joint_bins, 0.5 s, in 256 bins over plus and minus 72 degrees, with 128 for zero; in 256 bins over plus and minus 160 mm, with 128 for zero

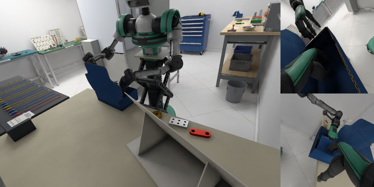R joints 23 38 -18 103 80 -73 -50, 462 -143 889, 5 21 -98, 29 93 21, 96, tips 15 -12 123, 21 105 124, 4 106 125, -13 107 122, -28 104 102. L joints 39 18 -36 79 67 -75 -66, 508 31 817, 10 -7 -99, 2 100 -7, 31, tips 15 -28 122, 21 -72 125, 4 -76 124, -13 -78 121, -27 -80 109. Torso joints 282. Base. Camera 1092 647 1333, -69 -52 -51, -54 83 -11

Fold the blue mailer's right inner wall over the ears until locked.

128 128 128 128 128 128 128 255 128 128 128 128 128 128 128 128 128 128 128 128 128 128 128 128 128 129 127 129 128 127 0 128 121 127 128 136 126 128 136 127 128 135 128 128 134 128 128 128 128 128
